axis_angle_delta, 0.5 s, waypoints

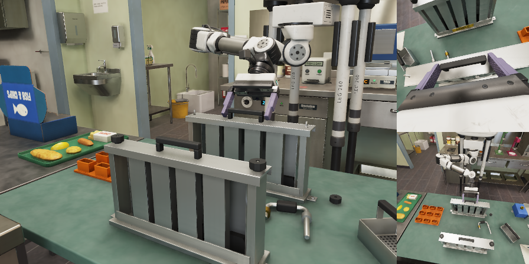R 762 95 202, 73 12 -67, 13 -99 -3, 110. Base. Camera 1484 522 387, -75 -61 -27, -63 78 -3

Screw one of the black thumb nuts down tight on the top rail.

position: -2.6 3.7 4.3; rotation: -0.59 0.37 0.72 12.3; gripper: 7.0
base: 0.0 0.0 0.0
